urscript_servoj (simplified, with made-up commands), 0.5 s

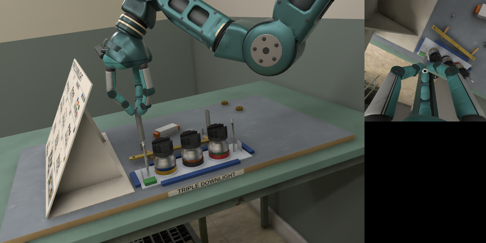R joints -48 27 97 31 -95 139, 350 386 1011, -1 2 -100, 16 -99 -2, 7, tips 0 -11 152, 10 6 152, -11 6 152. Torso joints 780. Base. Camera -315 391 1219, 92 -14 -36, -19 -97 -11
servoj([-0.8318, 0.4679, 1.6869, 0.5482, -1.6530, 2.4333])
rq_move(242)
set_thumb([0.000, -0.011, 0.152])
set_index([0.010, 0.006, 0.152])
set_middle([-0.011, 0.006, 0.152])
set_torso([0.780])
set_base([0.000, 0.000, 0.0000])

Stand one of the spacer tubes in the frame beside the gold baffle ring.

servoj([-0.8318, 0.4527, 1.6663, 0.5464, -1.6227, 2.4149])
rq_move(255)
set_thumb([0.000, -0.001, 0.146])
set_index([-0.002, -0.001, 0.144])
set_middle([0.001, -0.001, 0.145])
set_base([0.000, 0.000, 0.0003])
